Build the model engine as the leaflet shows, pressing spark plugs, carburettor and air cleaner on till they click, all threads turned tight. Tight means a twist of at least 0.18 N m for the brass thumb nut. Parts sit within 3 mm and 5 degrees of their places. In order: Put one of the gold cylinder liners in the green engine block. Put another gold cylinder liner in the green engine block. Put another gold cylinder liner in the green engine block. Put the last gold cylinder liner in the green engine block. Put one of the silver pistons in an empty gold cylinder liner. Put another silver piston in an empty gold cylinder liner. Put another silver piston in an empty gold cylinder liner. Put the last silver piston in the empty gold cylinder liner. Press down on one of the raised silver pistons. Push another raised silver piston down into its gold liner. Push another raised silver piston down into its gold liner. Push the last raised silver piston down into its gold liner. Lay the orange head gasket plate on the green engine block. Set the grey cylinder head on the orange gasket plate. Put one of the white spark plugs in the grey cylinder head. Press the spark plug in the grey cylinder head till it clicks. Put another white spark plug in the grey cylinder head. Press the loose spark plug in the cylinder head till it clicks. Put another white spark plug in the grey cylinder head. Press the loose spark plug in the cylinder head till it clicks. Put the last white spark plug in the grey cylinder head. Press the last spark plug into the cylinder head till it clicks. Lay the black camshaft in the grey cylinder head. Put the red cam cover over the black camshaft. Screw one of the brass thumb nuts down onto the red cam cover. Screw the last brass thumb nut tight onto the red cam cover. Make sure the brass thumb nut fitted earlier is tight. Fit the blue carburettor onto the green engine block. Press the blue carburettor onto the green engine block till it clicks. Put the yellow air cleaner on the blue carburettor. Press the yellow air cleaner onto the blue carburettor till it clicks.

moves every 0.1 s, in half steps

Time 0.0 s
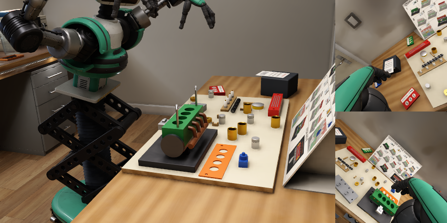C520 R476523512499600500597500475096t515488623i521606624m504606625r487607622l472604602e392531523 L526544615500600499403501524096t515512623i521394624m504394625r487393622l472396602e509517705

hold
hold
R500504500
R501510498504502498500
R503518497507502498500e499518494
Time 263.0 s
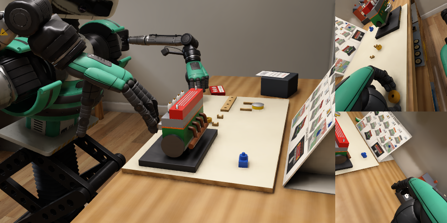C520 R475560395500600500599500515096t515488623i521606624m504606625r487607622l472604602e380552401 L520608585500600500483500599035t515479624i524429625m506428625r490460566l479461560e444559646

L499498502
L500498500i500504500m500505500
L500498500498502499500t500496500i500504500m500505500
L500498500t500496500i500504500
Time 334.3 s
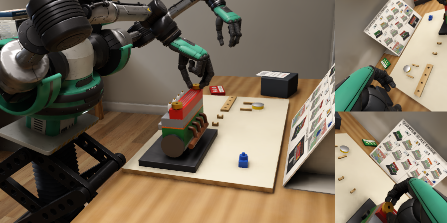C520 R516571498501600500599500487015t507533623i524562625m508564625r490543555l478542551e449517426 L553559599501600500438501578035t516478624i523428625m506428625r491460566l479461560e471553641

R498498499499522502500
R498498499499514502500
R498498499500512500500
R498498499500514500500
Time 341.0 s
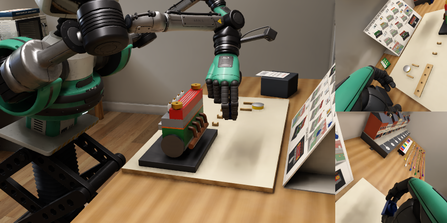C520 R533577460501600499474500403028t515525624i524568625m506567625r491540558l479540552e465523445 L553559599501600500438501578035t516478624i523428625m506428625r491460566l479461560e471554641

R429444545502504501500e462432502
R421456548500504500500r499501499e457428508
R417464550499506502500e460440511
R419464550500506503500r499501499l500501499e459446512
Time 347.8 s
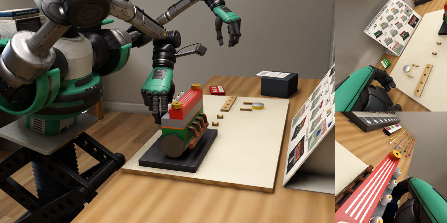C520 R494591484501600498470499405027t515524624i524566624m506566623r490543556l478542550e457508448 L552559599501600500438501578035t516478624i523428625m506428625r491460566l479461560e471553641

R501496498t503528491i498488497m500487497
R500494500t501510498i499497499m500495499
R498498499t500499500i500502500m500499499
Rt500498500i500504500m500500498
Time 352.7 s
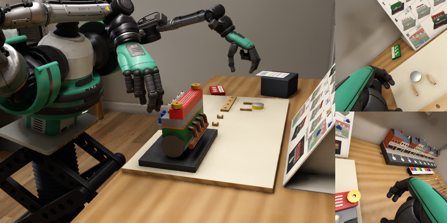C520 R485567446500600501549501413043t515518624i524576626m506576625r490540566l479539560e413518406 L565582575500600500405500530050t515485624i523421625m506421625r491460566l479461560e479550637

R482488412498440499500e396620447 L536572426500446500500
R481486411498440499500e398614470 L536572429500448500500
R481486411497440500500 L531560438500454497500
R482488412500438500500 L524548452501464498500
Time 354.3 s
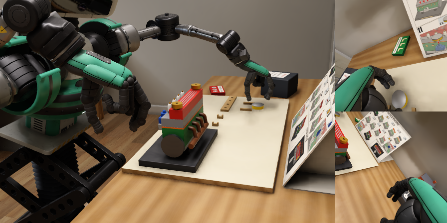C520 R475558395501600500599499515043t515518624i524576626m506576625r490540566l479539560e380552400 L574600557500600500401500484050t515485624i523421625m506421625r491460566l479461560e498546621

L500530503
L500530503e501498498
L499524502e501500498
L500516500e501502498
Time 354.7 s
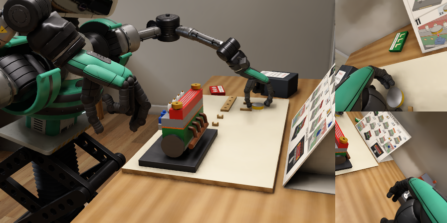C520 R475558395501600500599499515043t515518624i524576626m506576625r490540566l479539560e380552400 L574607557500600500401500484050t515485624i523421625m506421625r491460566l479461560e498547621

hold
hold
hold
hold
L499504502t500496500i501502500m500502500
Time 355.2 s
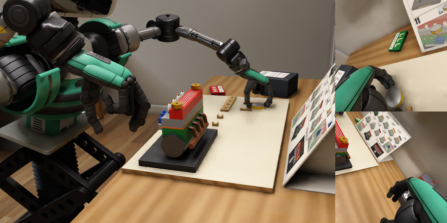C520 R475559395501600500599499515043t515518624i524576626m506576625r490540566l479539560e380552400 L574607557501600500401501484050t515486624i523421625m506421625r491460566l479461560e498547621

L499500502t500493500i500504500m500504500
L500500500
Li500505500m500504500
Lt500495500i500504500m500504500
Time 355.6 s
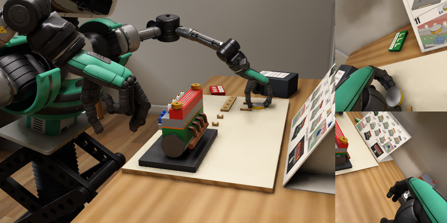C520 R475559395501600500599499515043t515518624i524576626m506576625r490540566l479539560e380552400 L574607557500600500401500484041t515481625i523425625m506425625r491460566l479461560e498547621

Li500504500m500504500
Lt500495500i500504500m500504500
L500498500t500499499i500499500m500499500
L500488500t501492498i500502499m500502499l500500499
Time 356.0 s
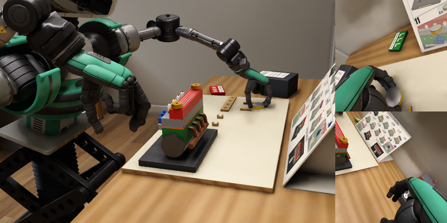C520 R475558395501600500599499515043t515518624i524576626m506576625r490540566l479539560e380552400 L574607557500600500401500484037t515480625i524428625m506428625r491460566l479461560e498547621

L498472499t501486497i499505499m500505498r500500497l500500497
L489446491500492500500t501483496i499509498m500509497
L478426479500486500500m500508498
L460424461500480500500m500508498r500500497l501499497
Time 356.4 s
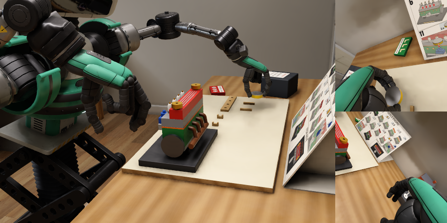C520 R475558395501600500599499515043t515518624i524576626m506576625r490540566l479539560e380552400 L571594554500600500403500477033t515476624i524428625m506428625r491460563l479461557e498544621

L441436446500476500500
L432448438502476501500r500500497e523464460
Re497498500 L429456435502476501500r499500497l500500498e525462451
L426458433500474500500e526462441
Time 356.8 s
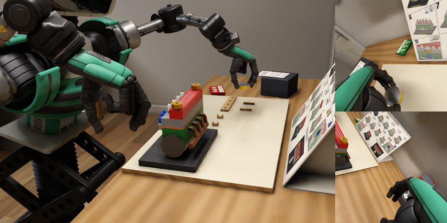C520 R475558395501600500599500515043t515518624i524576626m506576625r490540566l479539560e380551401 L556583540501600500409501459033t515476624i524428625m506428625r490460559l479460554e503537613

L426462433502474501500r500499497l500500498
L427458431502474501500
L426456433500474503500l500499498e512440424
L424458434499474502500e497420419
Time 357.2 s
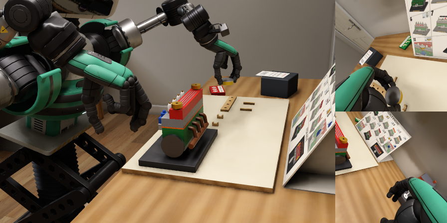C520 R475558395500600500599500515043t515518624i524576626m506576625r490540566l479539560e380552400 L542576528500600500417500444033t515476624i524428625m506428625r491459557l479460552e507528598

L424458434500474500500r499499499e482412415
L426460433502474501500e472414412
L429460433500474503500e462420411
L429456433499474502500r500498499l500499499e452428413
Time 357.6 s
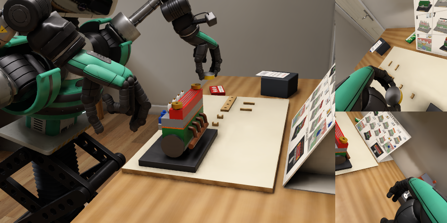C520 R475558395500600500599500515043t515518624i524576626m506576625r490540566l479539560e380552400 L523566511500600500431500427033t515476624i524428625m506428625r490459556l478459551e502509579

L427458434499476502500e453444416
L427458434500476500500e460464420
L427458434500474500500e467480421
L426468433499474502500e467490421
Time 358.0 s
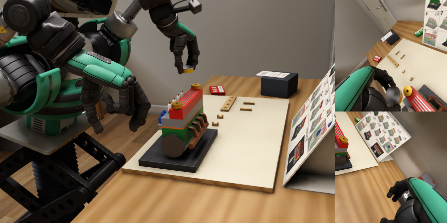C520 R475559395500600500599500515043t515518624i524576626m506576625r490540566l479539560e380552400 L507557497500600500446500416033t515476624i524428625m506428625r490457556l478458550e492501561

L429482433499476502500e462494421
L437520442500476500500
L449558455500476500500e507536438
L471584473499482502500e542562459
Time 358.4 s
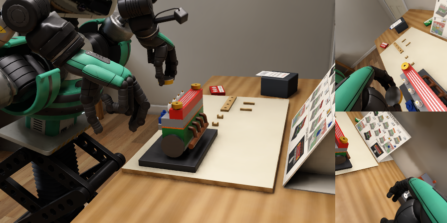C520 R475558395501600500599499515043t515518624i524576626m506576625r490540566l479539560e380552400 L494564485500600500462501407033t515476624i524428625m506428625r490457556l478458550e488503544

L489590491499490502500e546562476
L497572500e527538489
L499544502e507512495
L499520502e500502497
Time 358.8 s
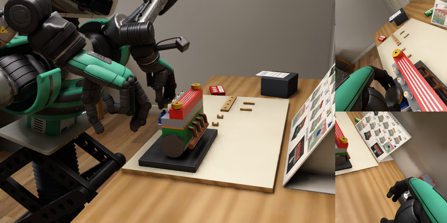C520 R475559395500600500599500515043t515518624i524576626m506576625r490540566l479539560e380552400 L494578484500600500465500406033t515476624i524428625m506428625r490457556l478458550e494512541

hold
hold
hold
L498506499
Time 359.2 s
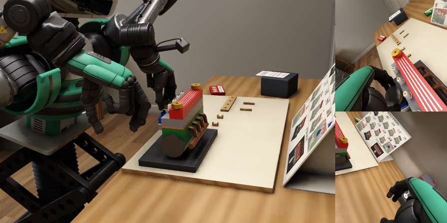C520 R475558395501600500599499515043t515518624i524576626m506576625r490540566l479539560e380552400 L494578484500600500465500406033t515476624i524428625m506428625r490457556l478458550e494512541

L495510496e494498492
L496510499e493494496
L499508502e496496499
L499510502e498500499
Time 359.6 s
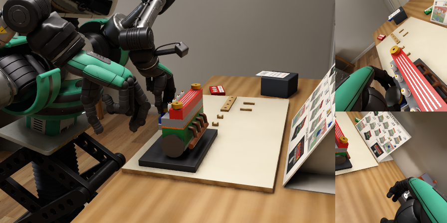C520 R475559395501600500599499515043t515518624i524576626m506576625r490540566l479539560e380552400 L493580484500600500465500406033t515476624i524428625m506428625r490457556l478458550e493511540

L500508500e500502497
L500506500
hold
hold
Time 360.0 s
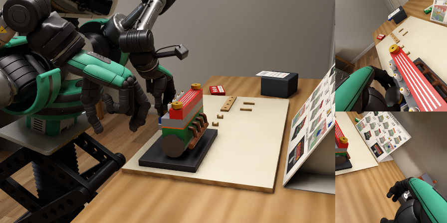C520 R475558395501600500599499515043t515518624i524576626m506576625r490540566l479539560e380552400 L493581484500600500465500406033t514476624i524428625m506428625r490457556l478458550e493512540

hold
Lt501493499i499504499m500504499
Lt500499500i500500501m500501500
Lt500501500i500499500m500499500
Lt500501500i500498500m500498500
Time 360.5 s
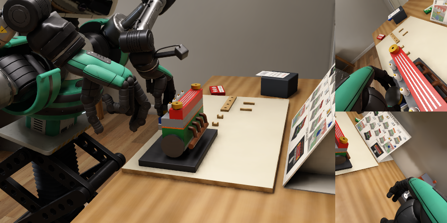C520 R475558395501600500599499515043t515518624i524576626m506576625r490540566l479539560e380552400 L493581484500600500465500406036t514478624i524427625m506427625r490457556l478458550e493512539

Lt500502500i500498500m500498500
Lt500502500i500497500m500497500
Lt501506500i500495500m500495500r500501504l500502503
L500498500t501506500i500496500l500501503
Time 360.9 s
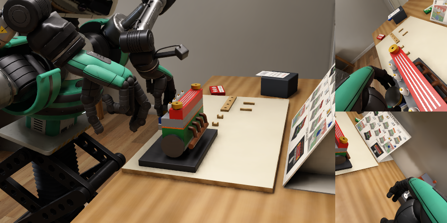C520 R475559395501600500599499515043t515518624i524576626m506576625r490540566l479539560e380552400 L493581484500600500465500406044t514482624i524422625m506423625r490458557l478459552e493512539

L500492500r500502507l501502506
L499484502l501501503
L502474507r500500504l501502503
L504470514r500500502l500501503
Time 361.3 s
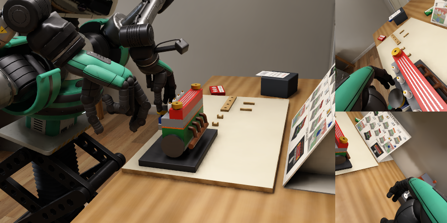C520 R475559395501600500599499515043t515518624i524576626m506576625r490540566l479539560e380552400 L493577485500600500465500406049t515485624i524421625m506421625r490459563l479461556e493511541

L510480529r500500502e500480528
L512496539e495472535
L510506532r500500502l500500501e492476525
L506510518r500501501e493486512
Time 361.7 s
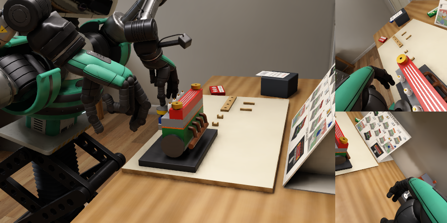C520 R475558395501600500599499515043t515518624i524576626m506576625r490540566l479539560e380552400 L496577491500600500465500406049t515485624i524421625m506421625r490459565l478461559e492506547

L502506507e496494505
hold
hold
hold
L499500502
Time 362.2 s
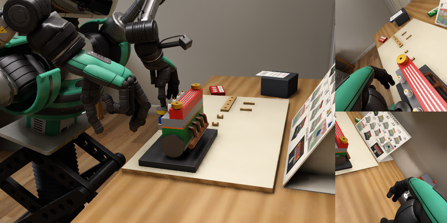C520 R475558395501600500599499515043t515518624i524576626m506576625r490540566l479539560e380552400 L496577492500600500465500406049t515486624i524421625m506421625r490460566l478461559e492505547

L500506500
L500512500
L500516500t500500501
L502522501
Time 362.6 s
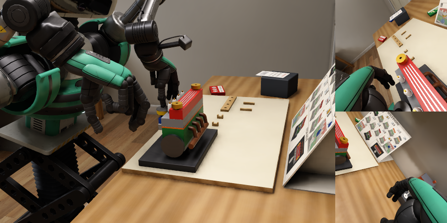C520 R475558395501600500599499515043t515518624i524576626m506576625r490540566l479539560e380552400 L496578492500600499465499406049t515486624i524421625m506421625r490460566l478461559e492505547

L502524501t500500501
L500528500
L500530500
hold
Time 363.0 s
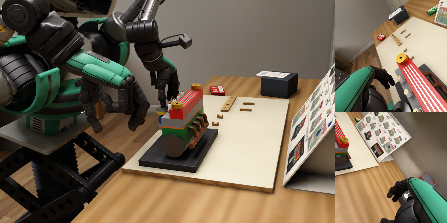C520 R475558395501600500599499515043t515518624i524576626m506576625r490540566l479539560e380552400 L496578492500600496465496406049t515485624i524421625m506421625r490460566l478461559e492505548

L500530500
L500532500
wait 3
Lt501502501
Lt501502502
hold
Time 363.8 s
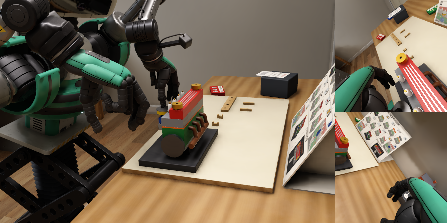C520 R475558395501600500599499515043t515518624i524576626m506576625r490540566l479539560e380552400 L496578492500600495465496406049t515485624i524421625m506421625r490460566l478461559e493505549

hold
L500514500
L501496498
L501482498
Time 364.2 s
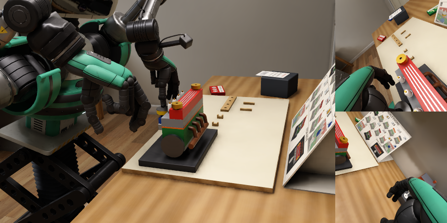C520 R475559395500600500599500515043t515518624i524576626m506576625r490540566l479539560e380553400 L496577492499600498465498406050t516487626i524421625m506421625r490460566l478461559e492505549

L500468500
L499450502t499499499
L499440502
L500438500
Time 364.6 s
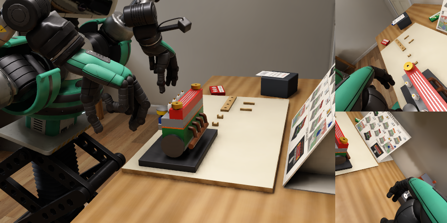C520 R475558395501600500599499515043t515518624i524576626m506576625r490540566l479539560e380552400 L496568492500600500465500406050t515486625i524421625m506421625r490460566l478461559e490503549

L501440498
L501450498e483484504
L500464500e479482503
L500482500e486488501
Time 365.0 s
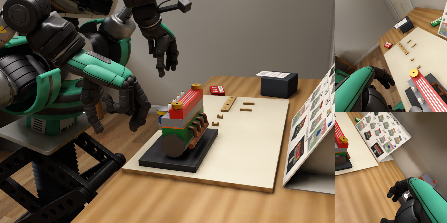C520 R475558395501600500599499515043t515518624i524576626m506576625r490540566l479539560e380552400 L496556492500600500465500406050t515486625i524421625m506421625r490460566l478461559e487499551

L500494500
hold
hold
hold
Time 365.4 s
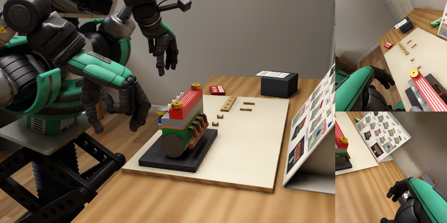C520 R475558395501600500599499515043t515518624i524576626m506576625r490540566l479539560e380552400 L496556492500600500465500406050t515486625i524421625m506421625r490460566l478461559e486498551

hold
hold
hold
hold
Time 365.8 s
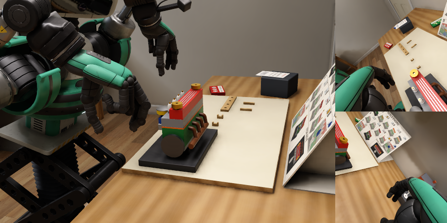C520 R475558395501600500599499515043t515518624i524576626m506576625r490540566l479539560e380552400 L496556492500600500465500406050t515486625i524421625m506421625r490460566l478461559e486498551

done
